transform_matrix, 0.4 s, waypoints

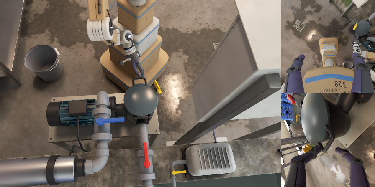R 340 -357 799, 66 -19 -73, -70 20 -69, 38, tips 0 -27 146, 0 28 146. L 346 -2 1336, 0 0 -100, 0 -100 0, 126, tips 0 75 146, 0 -74 147. Camera 659 -803 1852, -22 32 -92, 76 65 4
right matrix: -0.271 -0.700 0.660 0.340 -0.962 0.197 -0.187 -0.357 0.001 -0.686 -0.727 0.799; gripper: 0.038; thumb: 0.000 -0.027 0.146; index: 0.000 0.028 0.146
left matrix: 1.000 0.000 -0.001 0.346 0.000 -1.000 0.003 -0.002 -0.001 -0.003 -1.000 1.336; gripper: 0.126; thumb: 0.000 0.075 0.146; index: 0.000 -0.074 0.147

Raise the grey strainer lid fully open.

right matrix: -0.261 -0.691 0.674 0.363 -0.965 0.187 -0.182 -0.380 -0.001 -0.698 -0.716 0.794; thumb: 0.000 -0.028 0.146; index: 0.000 0.027 0.146
left matrix: 1.000 0.000 -0.003 0.347 0.000 -1.000 0.003 -0.002 -0.003 -0.003 -1.000 1.336
